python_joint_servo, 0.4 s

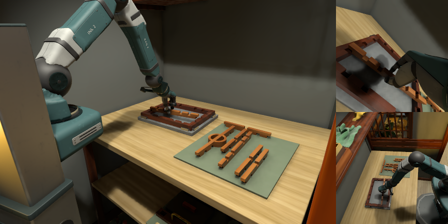R joints 14 43 113 -19 -1, 617 -126 57, 10 -4 -99, 97 -23 10, 3, tips 15 33 124, 16 58 125, 7 45 63. Torso joints 654. Base. Camera -347 -526 452, 86 37 -36, 38 -92 -3
arm.servo_j([0.248, 0.746, 1.976, -0.330, -0.020])
arm.gripper.move(0.003)
arm.move_thumb(0.015, 0.033, 0.124)
arm.move_index(0.016, 0.058, 0.125)
arm.move_middle(0.007, 0.045, 0.063)
torso.move(0.654)
base.move(0.000, 0.000, 0.000)

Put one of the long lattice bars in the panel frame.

arm.servo_j([0.253, 0.751, 1.974, -0.333, -0.023])
arm.gripper.move(0.000)
arm.move_thumb(0.016, 0.039, 0.122)
arm.move_index(0.017, 0.052, 0.123)
